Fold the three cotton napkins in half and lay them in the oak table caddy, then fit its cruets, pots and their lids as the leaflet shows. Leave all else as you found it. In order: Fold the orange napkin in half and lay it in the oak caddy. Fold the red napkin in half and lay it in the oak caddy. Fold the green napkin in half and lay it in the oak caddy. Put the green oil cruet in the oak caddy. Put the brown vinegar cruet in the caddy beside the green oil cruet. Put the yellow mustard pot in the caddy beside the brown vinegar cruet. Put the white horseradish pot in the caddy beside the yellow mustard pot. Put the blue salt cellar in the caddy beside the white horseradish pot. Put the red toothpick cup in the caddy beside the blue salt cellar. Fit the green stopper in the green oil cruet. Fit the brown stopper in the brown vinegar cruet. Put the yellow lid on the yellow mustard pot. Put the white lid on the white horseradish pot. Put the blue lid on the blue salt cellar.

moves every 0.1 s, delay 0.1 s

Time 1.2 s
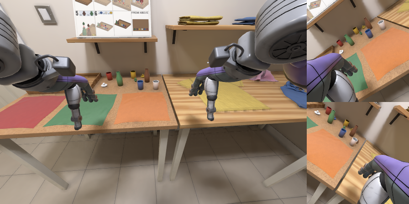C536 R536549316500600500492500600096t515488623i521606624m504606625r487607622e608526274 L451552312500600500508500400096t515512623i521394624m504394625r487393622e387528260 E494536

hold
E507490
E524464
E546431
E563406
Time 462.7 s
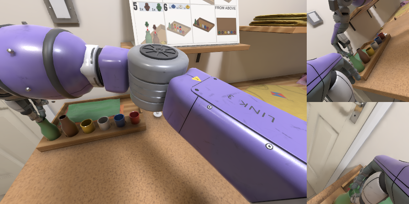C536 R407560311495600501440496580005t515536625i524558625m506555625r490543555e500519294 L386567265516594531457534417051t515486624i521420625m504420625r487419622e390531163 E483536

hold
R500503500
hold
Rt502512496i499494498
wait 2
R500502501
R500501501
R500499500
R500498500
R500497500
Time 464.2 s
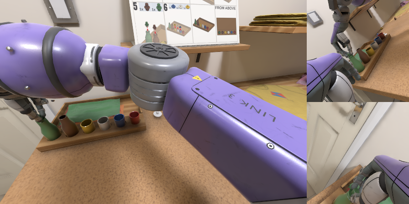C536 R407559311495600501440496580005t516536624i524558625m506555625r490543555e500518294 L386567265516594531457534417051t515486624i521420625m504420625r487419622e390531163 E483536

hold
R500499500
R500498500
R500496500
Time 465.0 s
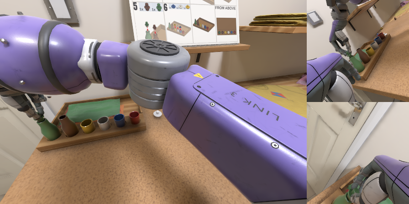C536 R407556311495600501440496580005t516536624i524558625m506555625r490543555e500517294 L386567265516594531457534417051t515486624i521420625m504420625r487419622e390531163 E483536

hold
hold
hold
R500501500t501517493i498490496m500494497r500500501
Rt502518493
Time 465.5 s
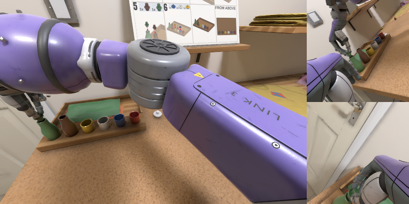C536 R407556311495600501440496580005t516536624i524558625m506555625r490543555e500517293 L386567265516594531457534417051t515486624i521420625m504420625r487419622e390531163 E483536

R500502500m499493497
R500502500
R500503500
R500504500
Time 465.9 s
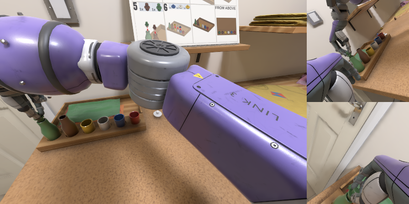C536 R407557311495600501440496580003t515537624i524558625m505553624r490543556e500517294 L386567265516594531457534417051t515486624i521420625m504420625r487419622e390531163 E483536

R500505500i497488496m501496498
R500504500
R500504500
R500503500
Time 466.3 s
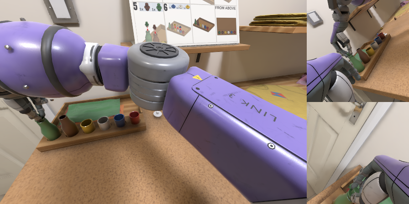C536 R407558311495600501440496580003t516537624i524559625m506553624r490543556e500518294 L386567265516594531457534417051t515486624i521420625m504420625r487419622e390531163 E483536

R500502500
hold
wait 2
R500501500
hold
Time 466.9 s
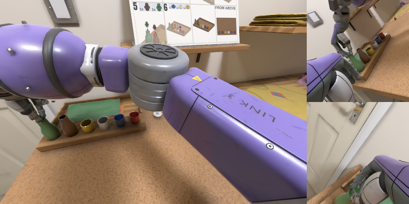C536 R407559311495600501440496580003t516537624i524559626m506553624r490543556e500519294 L386567265516594531457534417051t515486624i521420625m504420625r487419622e390531163 E483536

R500502500
R500503500
R500505500
R500506500
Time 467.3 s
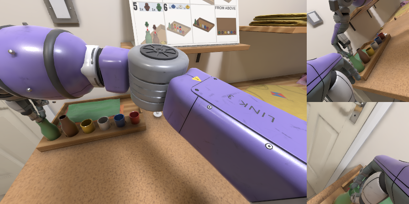C536 R407560311495600501440496580003t516537624i524558625m506553624r490543556e500519294 L386567265516594531457534417051t515486624i521420625m504420625r487419622e390531163 E483536

hold
R500506500
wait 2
Rt501517494i497487495m500497499
R500505500
R500503500
R500501500
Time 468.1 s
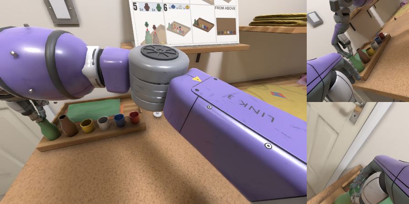C536 R407560311494600502440495580003t516537624i524559626m506553624r490543556e500519294 L386567265516594531457534417051t515486624i521420625m504420625r487419622e390531163 E483536

R500499500
R500498500
R500497500
hold
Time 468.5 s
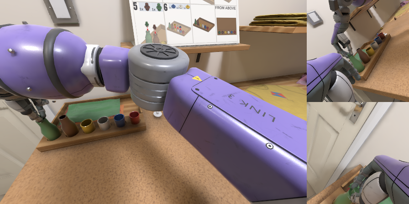C536 R407559311495600501440496580004t516537624i524559626m506553625r490543556e500519294 L386567265516594531457534417051t515486624i521420625m504420625r487419622e390531163 E483536

hold
hold
R500501500
R500502500
R500503500
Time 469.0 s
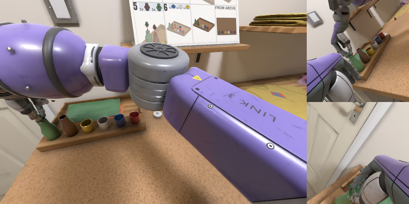C536 R407559311495600501440496580004t516537624i524559626m506553625r490543556e500518294 L386567265516594531457534417051t515486624i521420625m504420625r487419622e390531163 E483536

R500502500
R500501500
hold
R500501500t500516494i498486494m500497499
hold
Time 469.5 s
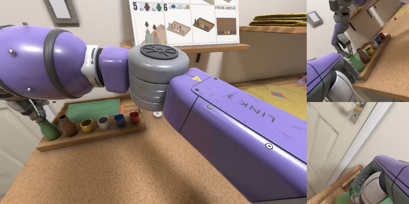C536 R407560311495600501440496580004t516537624i524559626m506553625r490543556e500519294 L386567265516594531457534417051t515486624i521420625m504420625r487419622e390531163 E483536

Rt500512496i498490496m500498499
Rt500504499i498497500m500499500
Rt501500500i499502501m500501500
Rt501499500i499502500
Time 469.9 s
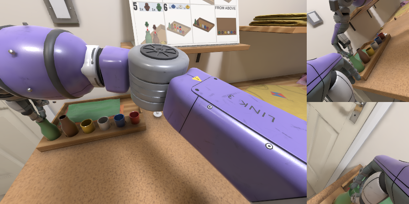C536 R407560311495600501440496580004t515537624i525558625m506553625r490543556e500519294 L386567265516594531457534417051t515486624i521420625m504420625r487419622e390531163 E483536

Rt500498500i499502500m500502500
Ri499502499m500503500
Rt500495499i500505499m500509500r500499501
Rt500490500i500510500m500516501r500498505
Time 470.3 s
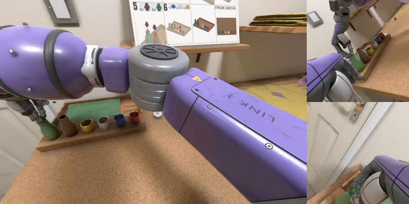C536 R407560311495600501440496580009t516534624i524561626m506554624r490543556e500519294 L386567265516594531457534417051t515486624i521420625m504420625r487419622e390531163 E483536

Rt500492500i500507500m500517500r500497507
Ri500503500m500508500r500498507
Rm500501500r500499505
Ri500499500m500497501
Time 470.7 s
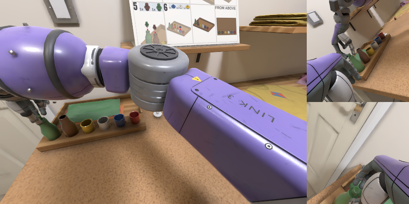C536 R407560311495600501440496580029t516526624i524569625m506571624r490540563e500519294 L386567265516594531457534417051t515486624i521420625m504420625r487419622e390531163 E483536

hold
Rr500500501
hold
hold
R500495500500500499500
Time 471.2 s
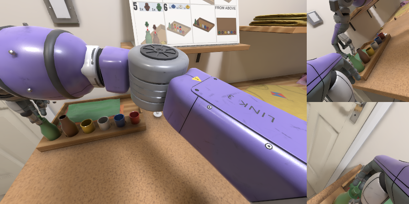C536 R407560311495600501440496580028t515526624i524568625m506568625r490540566e500519294 L386567265516594531457534417051t515486624i521420625m504420625r487419622e390531163 E483536

R499490500501500498500
R498483500501500498500
R501480499501501498500
R516481500501504499500e510480503
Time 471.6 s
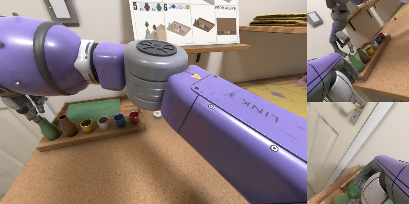C536 R407556311497600502440496580028t515526624i524568625m506568625r490540566e499517292 L386567265516594531457534417051t515486624i521420625m504420625r487419622e390531163 E483536

R532485501500507499500e527479513
R544491504500509500500e534484519
R548496506500509500500
R548499507499508499500e539499520
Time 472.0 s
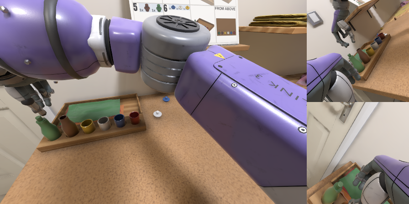C536 R418550312498600503448496585028t515526624i524568625m506568625r490540566e508509297 L386568265516594531457534417051t515486624i521420625m504420625r487419622e390531163 E483536

R546501508499507499500e538504518
R545503510499506499500
R545503510500506499500
R545504510500506499500
